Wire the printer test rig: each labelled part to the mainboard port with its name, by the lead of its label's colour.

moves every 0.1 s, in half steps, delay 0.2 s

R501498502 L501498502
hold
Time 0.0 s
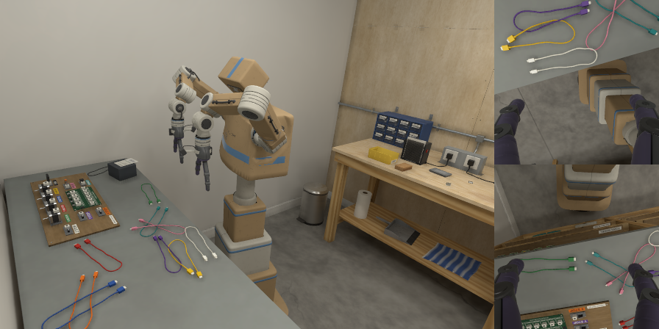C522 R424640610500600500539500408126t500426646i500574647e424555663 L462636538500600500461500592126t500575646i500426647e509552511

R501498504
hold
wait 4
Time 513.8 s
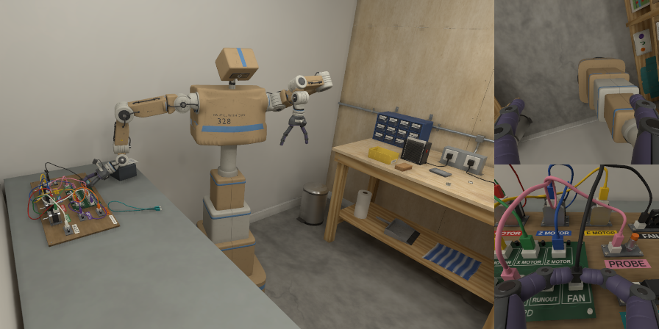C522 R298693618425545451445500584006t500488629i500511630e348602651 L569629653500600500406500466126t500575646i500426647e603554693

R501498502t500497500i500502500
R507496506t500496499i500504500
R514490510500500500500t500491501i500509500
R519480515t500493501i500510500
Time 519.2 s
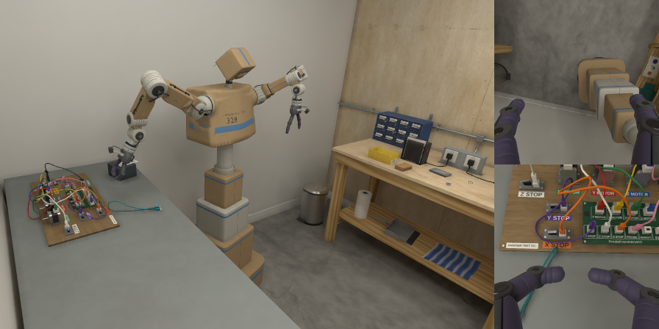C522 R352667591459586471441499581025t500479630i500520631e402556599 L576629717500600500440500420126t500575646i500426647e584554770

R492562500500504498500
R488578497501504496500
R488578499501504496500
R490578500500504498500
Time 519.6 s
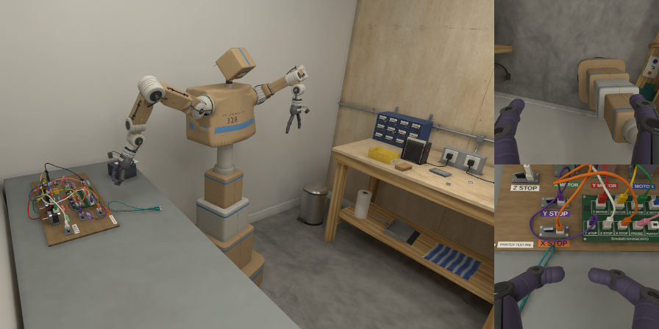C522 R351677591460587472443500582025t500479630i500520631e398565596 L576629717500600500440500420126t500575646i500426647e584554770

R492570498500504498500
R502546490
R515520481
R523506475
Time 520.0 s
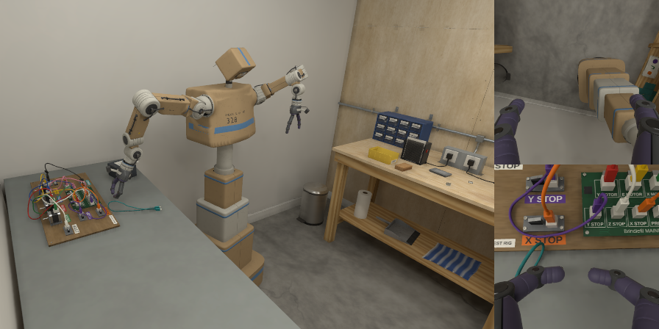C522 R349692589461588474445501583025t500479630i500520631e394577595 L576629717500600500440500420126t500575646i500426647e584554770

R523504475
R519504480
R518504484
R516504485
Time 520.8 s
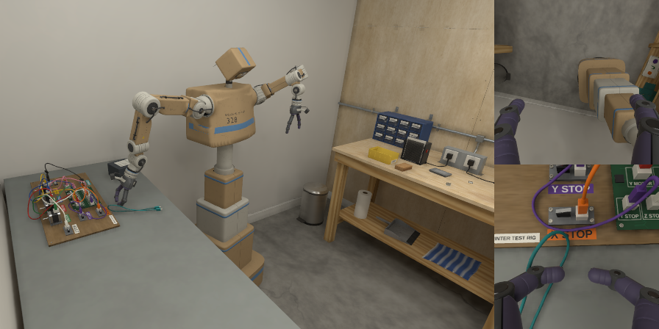C522 R358695581461588474445500583025t500479630i500520631e394577595 L576629717500600500440500420126t500575646i500426647e584554770

R522508485
R522508485
R520508486
R513504491
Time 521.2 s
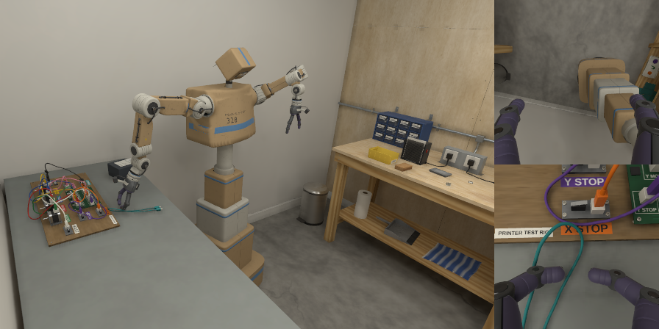C522 R362698577461588474445500583025t500479630i500520631e394579594 L576629717500600500440500420126t500575646i500426647e584554770

hold
hold
hold
hold
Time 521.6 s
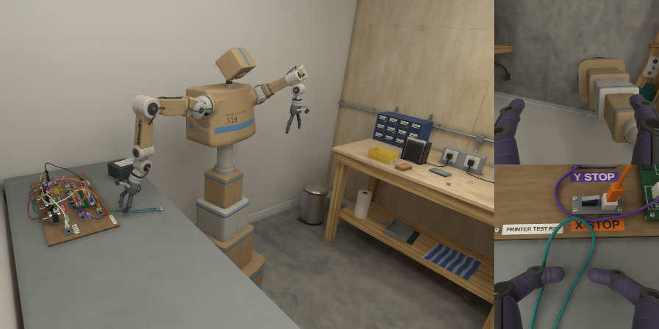C522 R364699575461588474445500583025t500479630i500520631e394579594 L576629717500600500440500420126t500575646i500426647e584554770

hold
hold
hold
hold
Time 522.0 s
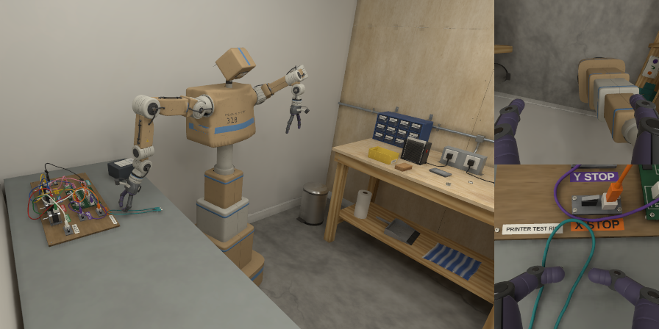C522 R364699576461588474445500583025t500479630i500520631e394579594 L576629717500600500440500420126t500575646i500426647e584554770

hold
hold
hold
hold
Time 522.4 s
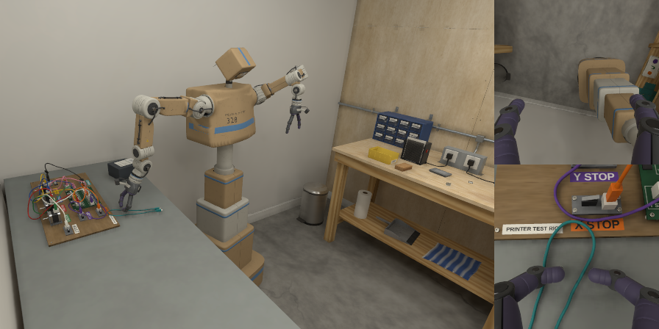C522 R364699576461588474445500583025t500479630i500520631e394579594 L576629717500600500440500420126t500575646i500426647e584554770

hold
hold
hold
R503488503
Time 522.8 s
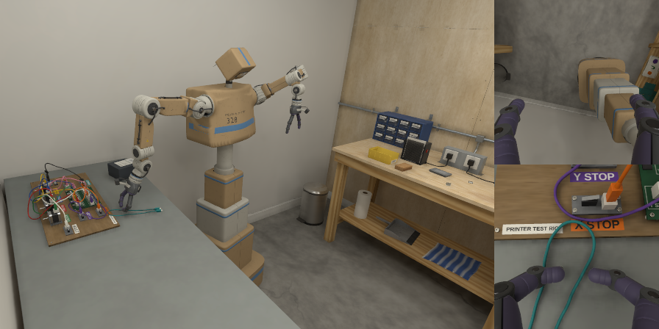C522 R364699576461588474445500583025t500479630i500520631e394579594 L576629717500600500440500420126t500575646i500426647e584554770

R505474503
R506448501501502496500
R506424500502504492500
R509404498501506488500
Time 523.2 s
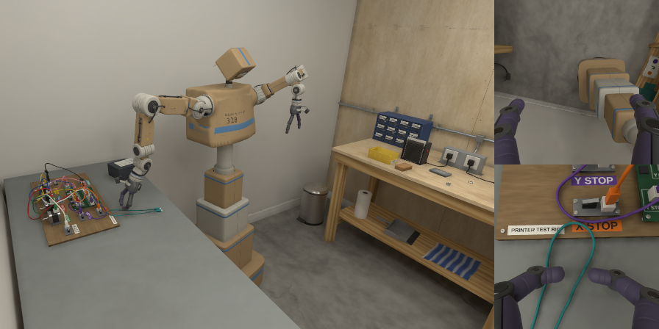C522 R365694575462589474445501584025t500479630i500520631e395574595 L576629717500600500440500420126t500575646i500426647e584554770

R511398499502506482500
R520418501508508477500
R533448502513510472500
R547486503516510467500
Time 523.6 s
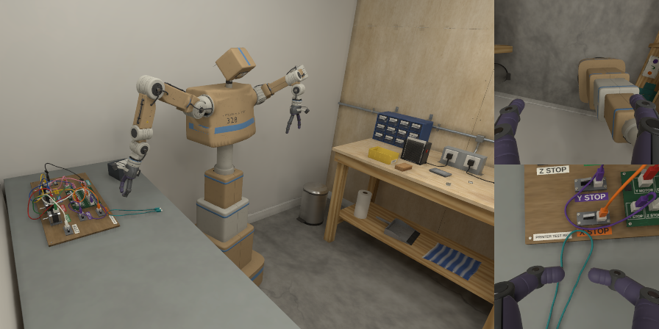C522 R368675575471593478449505586025t500479630i500520631e399555601 L577629717500600500440500420126t500575646i500426647e584554770

R559516504520510462500
R564534508522508462500
R568540509524504463500
R570536509524500463500
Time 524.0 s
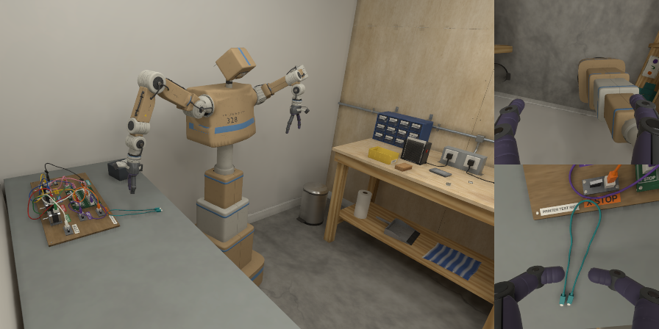C522 R380677576494600492457504590025t500479630i500520631e398556602 L576629717500600500440500420126t500575646i500426647e584554770

R572534510524498463500
R569530513522496462500
R565528514519494464500
R554530513516494469500
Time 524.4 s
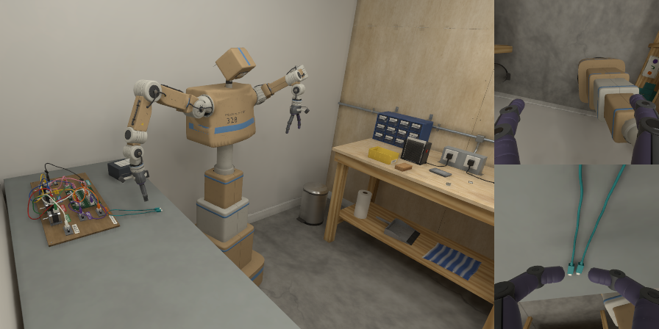C522 R395685578521597510456500590025t500479630i500520631e394566599 L577629717500600500440500420126t500575646i500426647e584554770

R541532510512496476500
R525530508506498485500
R509522506
R503510503
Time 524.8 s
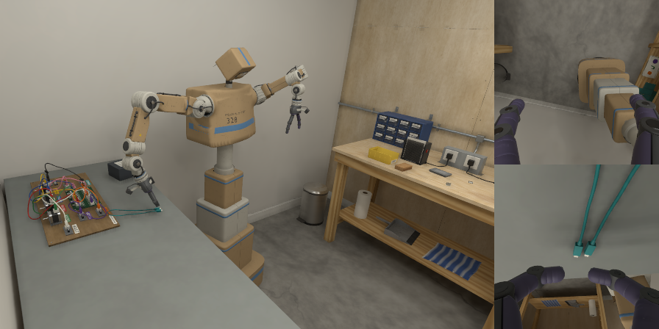C522 R405692580537591520454500589025t500479630i500520631e392577596 L576629717500600500440500420126t500575646i500426647e584554770

hold
hold
hold
hold
hold
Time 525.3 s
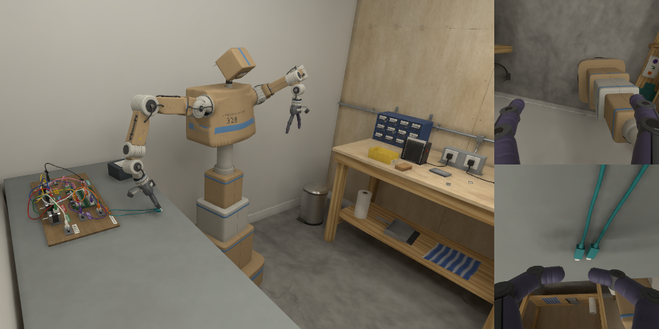C522 R405693580537591519454500589025t500479630i500520631e392578596 L576629717500600500440500420126t500575646i500426647e584554770

hold
R500498502
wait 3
R511506507500508500500
R524516510500516500500
R532524514500522500500
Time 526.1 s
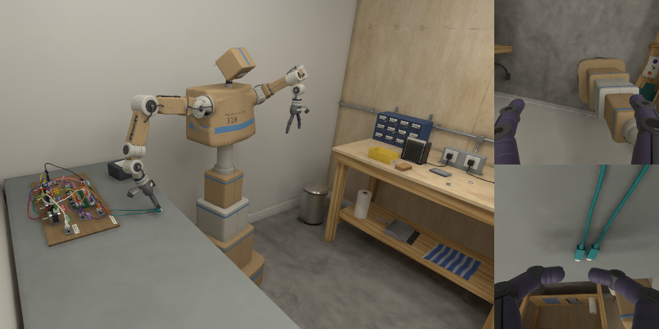C522 R406694580537591519454500589025t500479630i500520631e392579596 L576629717500600500440500420126t500575646i500426647e584554770

R530524514500522500500
R518520509
R507518506
R499514504
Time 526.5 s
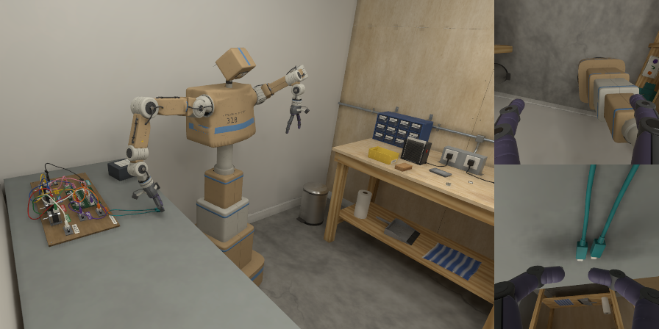C522 R412699582540591514467500594025t500479630i500520631e392582596 L577629717500600500440500420126t500575646i500426647e584554770

R497508503
R490500500
R484498498
R483498496
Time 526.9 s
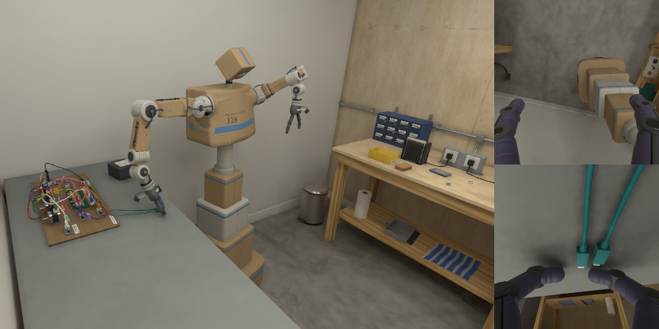C522 R412702582540591514467500594025t500479630i500520631e392584595 L576629717500600500440500420126t500575646i500426647e584554770

R480498497
R482496500
R483496502
R487498503
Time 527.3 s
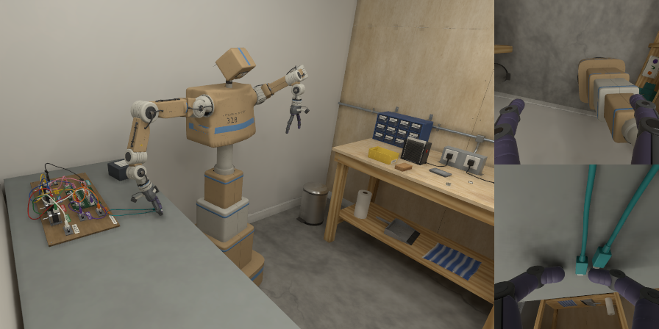C522 R408702581540591514467500594025t500479630i500520631e392585595 L576629717500600500440500420126t500575646i500426647e584554770

R487498503
R491498504500502500500
R497496503
hold
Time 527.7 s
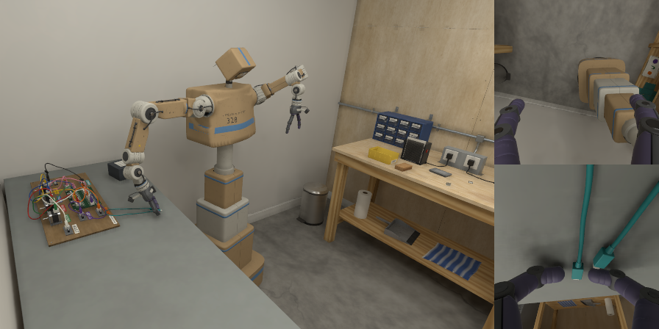C522 R405702581540591514467500595025t500479630i500520631e392586595 L576629717500600500440500420126t500575646i500426647e584554770

hold
R498498500500504498500
R495500497501510496500
hold
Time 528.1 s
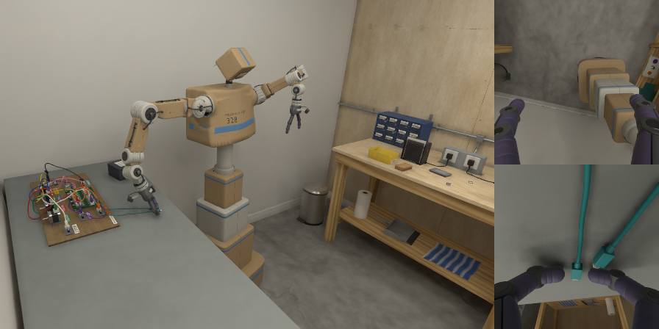C522 R405702581540591514468500595025t500479630i500520631e391586595 L576629717500600500440500420126t500575646i500426647e584554770

hold
hold
Rt500505500i500495500
hold
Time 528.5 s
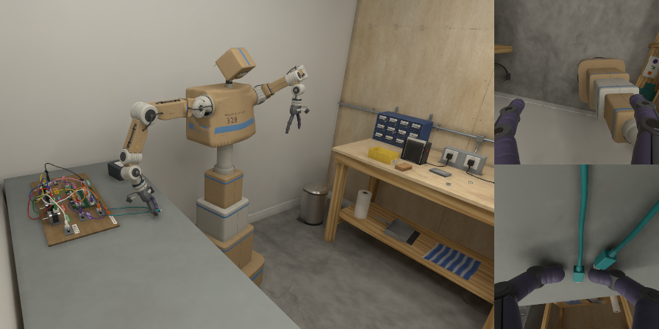C522 R404702580542590513472500596025t500479630i500520631e391587595 L576629717500600500440500420126t500575646i500426647e584554770

Ri500495500
Rt500503500i500495500
Ri500495500
Rt500503500i500495500
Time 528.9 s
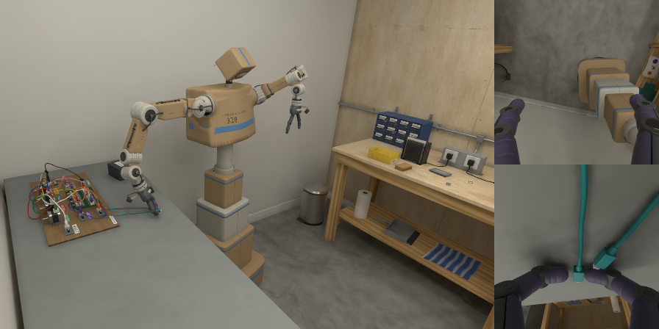C522 R404702580542590513472500596015t500483630i500516631e391587595 L576629717500600500440500420126t500575646i500426647e584554770

Rt500503500i500495500
Rt500499500i500499500
Rt500505496i500490494
Rt500511492i500482487
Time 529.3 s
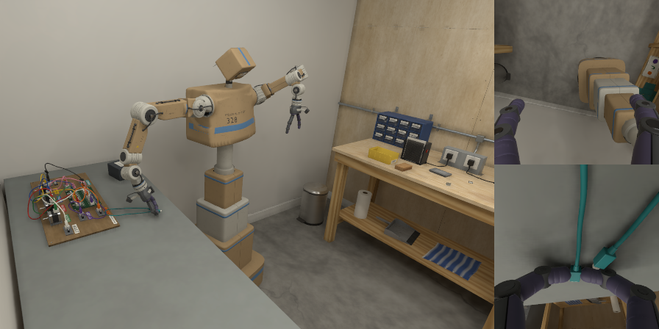C522 R404702580542590513472500596009t500486630i500511631e391587595 L576629717500600500440500420126t500575646i500426647e584554770

Rt500516489i500477482
Rt500515491i500478484
Rt500516490i500477483
Ri500476483
hold
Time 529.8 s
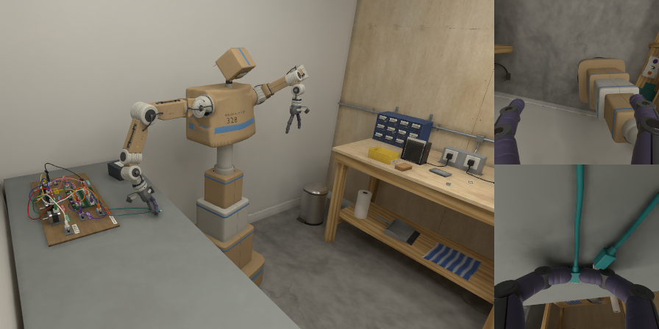C522 R404702580542590513472500596007t500487629i500510630e391587595 L576629717500600500440500420126t500575646i500426647e584554770

R500494502
R500486502
R499474504
R496458501503504505500
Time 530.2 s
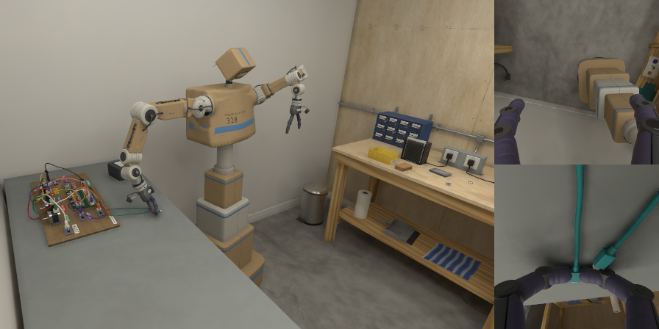C522 R404702580542590513472500596006t500487629i500510630e391586596 L576629717500600500440500420126t500575646i500426647e584554770

R492446498508506510500
R487440493516512520500
R484442490523516531500
R480438489528522538500
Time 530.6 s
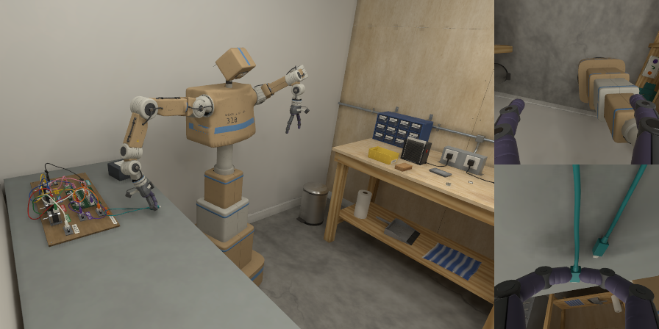C522 R403694580538591514475495597006t500487629i500510630e392576597 L576629717500600500440500420126t500575646i500426647e584554770

R479434493529526540500
R478424499527532542500
R476418504524536543500
R473410510524540545500
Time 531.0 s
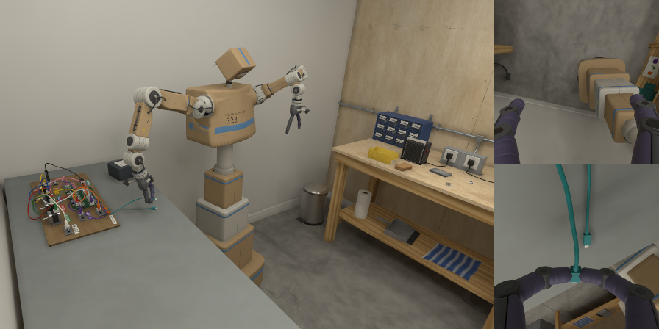C522 R399681577517595528496473596006t500487629i500510630e399566595 L577629717500600500440500420126t500575646i500426647e584554770

R470404513521544547500
R469400517518546546500
R466394522518550546500
R466390531516552545500
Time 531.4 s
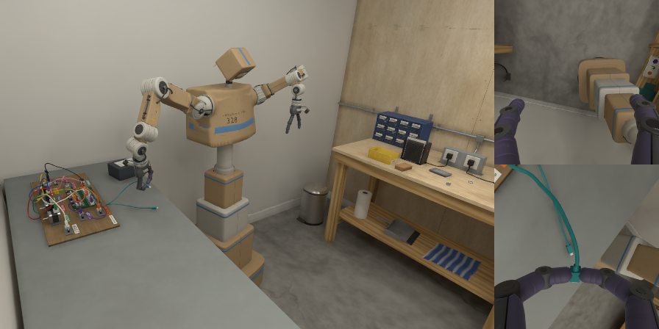C522 R393663579496592540535464587006t500487629i500510630e408556595 L577629717500600500440500420126t500575646i500426647e584554770

R467388533512554544500
R466392537510554544500
R463396542509554546500
R453412550509550546500
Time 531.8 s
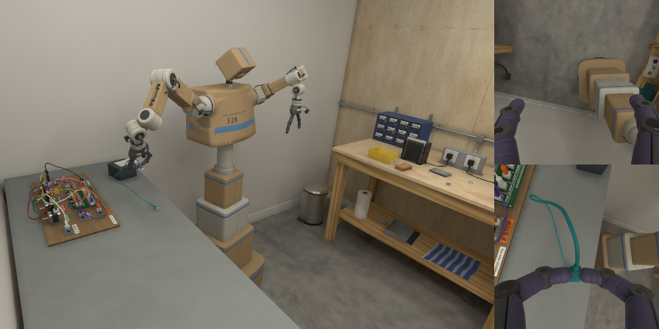C522 R385640585485585551574475562006t500487629i500510630e417547597 L577629717500600500440500420126t500575646i500426647e584554770

R442424560509548548500
R436434567509540546500
R438432569512530544500
R449422566511520540500
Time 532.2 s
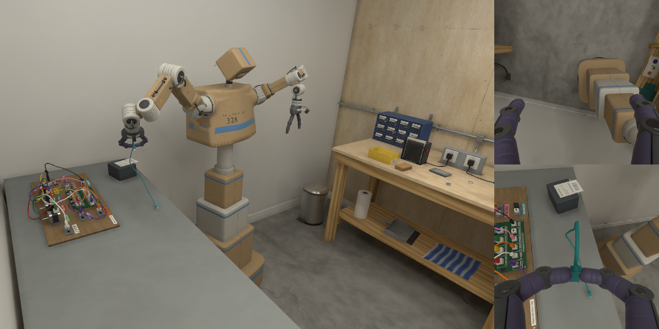C522 R375623595479576562595501531006t500487629i500510630e422545598 L577629717500600500440500420126t500575646i500426647e584554770

R461418558508514533500
R466444545507502522500
R465484535505490514500
R463536516501478502500
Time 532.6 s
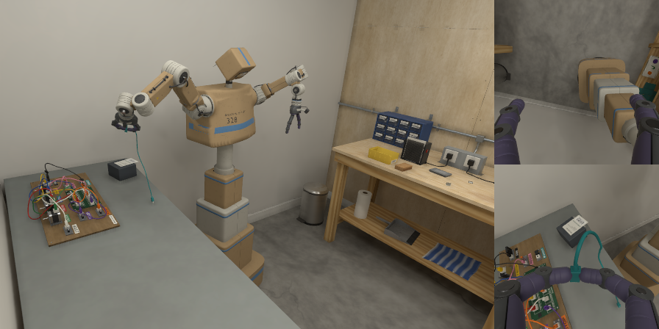C522 R365607608470566569595525518006t500487629i500510630e427542599 L577629717500600500440500420126t500575646i500426647e584554770

R465576500497468495500
R474594489494462492500
R484590490491460496500
R489568501493460502500
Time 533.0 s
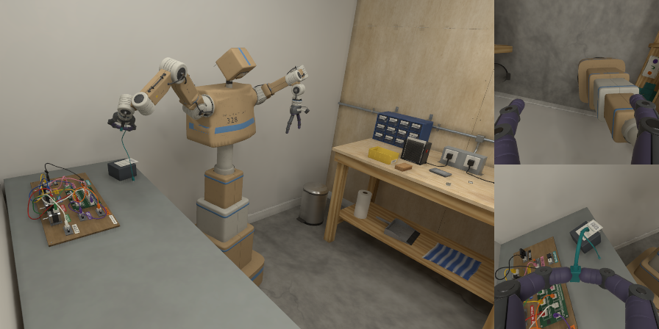C522 R357617610458565563591526534006t500487629i500510630e418541603 L576629717500600500440500420126t500575646i500426647e584554770

R486550515496456509500
R472544520501454513500
R456548518505452512500
R437560511512448511500
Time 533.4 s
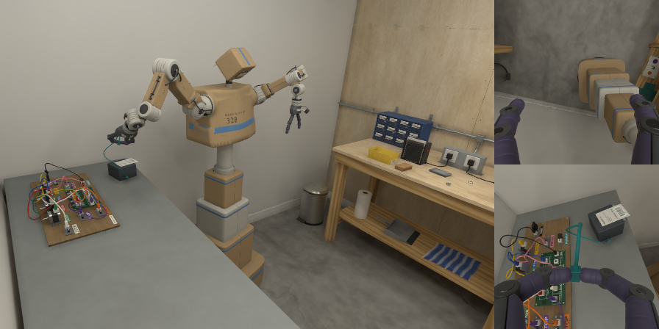C522 R354631609440565546576529558006t500487629i500510630e414541605 L577629717500600500440500420126t500575646i500426647e584554770

R425568504514448510500
R419572501516446510500
R417572502517446513500
R420566505515448514500
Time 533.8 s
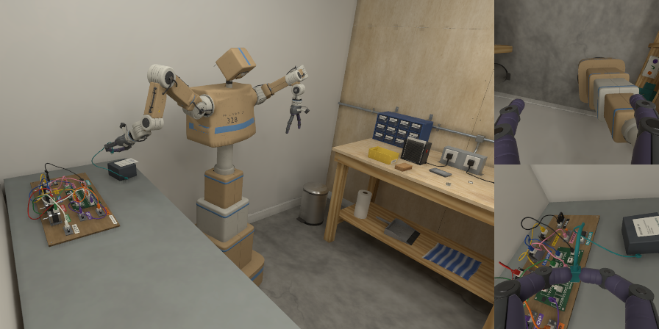C522 R340644610422557526548528583006t500487629i500510630e406554597 L576629717500600500440500420126t500575646i500426647e584554770

R422564507515448516500
R426558506512448517500
R428556507512448519500
R434550510512448519500
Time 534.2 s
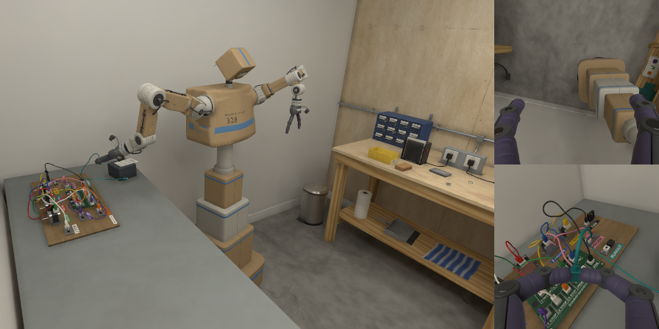C522 R324659610412548501512520597006t500487629i500510630e398576593 L576629717500600500440500420126t500575646i500426647e584554770

R439544512512448519500
R445538513511450521500
R449534514509452521500
R457534514510454519500
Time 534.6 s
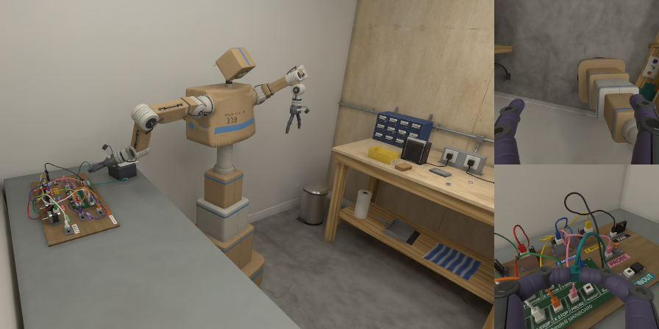C522 R311669610411537473475511596006t500487629i500510630e389600597 L576629717500600500440500420126t500575646i500426647e584554770

R468536513508458516500
R481544510507470512500
R490548508504482507500
R495542503
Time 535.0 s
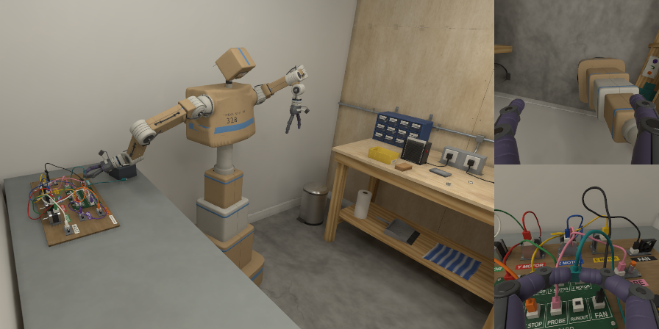C522 R304677612419529449447501584006t500487629i500510630e385617609 L576629717500600500440500420126t500575646i500426647e584554770

R497528503
R500514502
R500502502
hold
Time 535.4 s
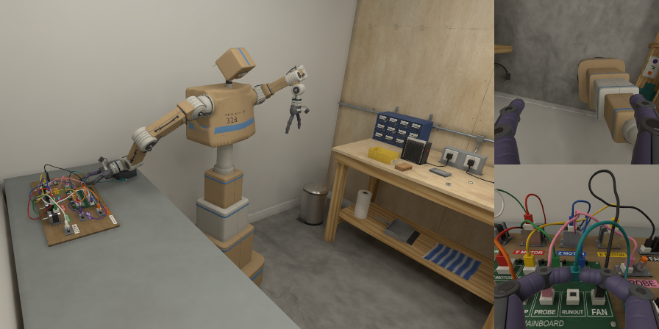C522 R303686612421528445442499582006t500487629i500510630e384624613 L576629717500600500440500420126t500575646i500426647e584554770

hold
hold
hold
R501512502498498500500
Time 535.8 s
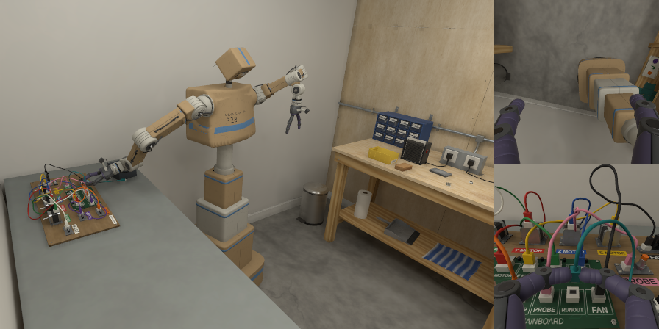C522 R304686612421528445442499582006t500487629i500510630e384624613 L576629717500600500440500420126t500575646i500426647e584554770

R503524503496498499500
R503522503
R501512502
R500506502
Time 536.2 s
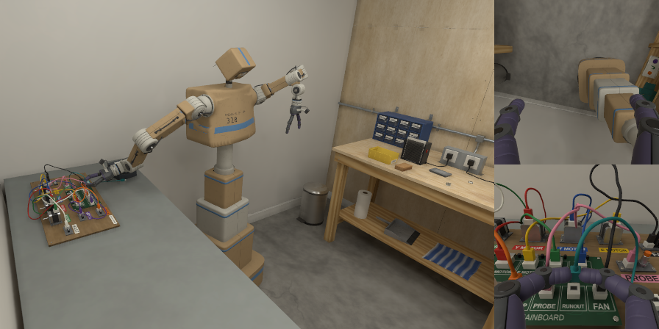C522 R304689612422528444442500581006t500487629i500510630e385627615 L576629717500600500440500420126t500575646i500426647e584554770

R500502502
R500502502
R500504502
R500504502500500498500
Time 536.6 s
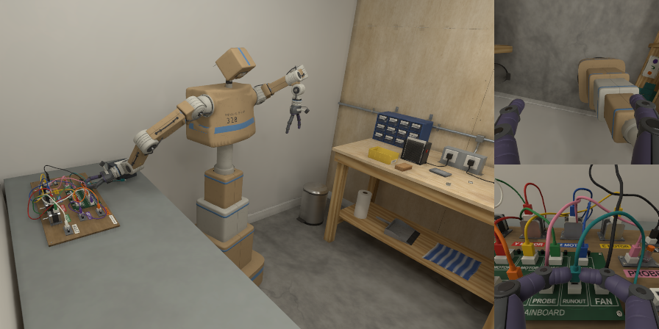C522 R304691612422527444442500581006t500487629i500510630e385627616 L577629717500600500440500420126t500575646i500426647e584554770

R498506501503500497500
R498506500506500493500
R498506500507500489500
R496506499507500487500
